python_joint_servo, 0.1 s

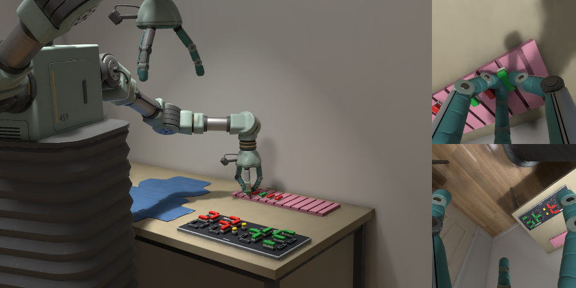R joints 119 23 -78 103 -106 133 129, 382 -65 506, 0 0 -100, 0 100 0, 142, tips 0 -82 147, 71 41 147, -71 41 147. L joints 7 59 3 65 90 -104 -10, 344 659 28, 0 0 -100, -94 35 0, 5, tips 0 15 145, 5 -6 144, -5 -7 143. Torso joints 458. Base. Camera 898 -1108 590, -35 91 -21, 94 35 -3
right.servo_j([2.075, 0.396, -1.357, 1.798, -1.858, 2.315, 2.249])
right.gripper.move(0.142)
right.move_thumb(0.000, -0.082, 0.147)
right.move_index(0.071, 0.041, 0.147)
right.move_middle(-0.071, 0.041, 0.147)
left.servo_j([0.126, 1.021, 0.057, 1.143, 1.570, -1.821, -0.178])
left.gripper.move(0.005)
left.move_thumb(0.000, 0.015, 0.145)
left.move_index(0.005, -0.006, 0.144)
left.move_middle(-0.005, -0.007, 0.143)
torso.move(0.458)
base.move(0.000, 0.000, 0.000)

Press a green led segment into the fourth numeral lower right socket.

right.servo_j([2.076, 0.398, -1.356, 1.800, -1.857, 2.315, 2.250])
left.servo_j([0.103, 1.062, 0.069, 1.198, 1.629, -1.864, -0.123])
left.gripper.move(0.044)
left.move_thumb(0.000, -0.020, 0.119)
left.move_index(-0.030, 0.018, 0.101)
left.move_middle(0.031, 0.018, 0.101)
